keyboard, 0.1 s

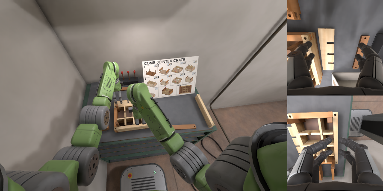R -22 631 286, 0 100 -1, 14 -1 -99, 16, tips 19 -16 146, 18 16 146, -18 15 147, -18 -15 146. L -186 696 509, 0 100 0, -12 0 99, 120, tips 18 68 147, 18 -68 146, -18 -68 147, -18 68 147. Base. Head -6 54. Camera 791, 0 81 59, 100 0 0

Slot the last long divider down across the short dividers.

L> f5 e1 x1
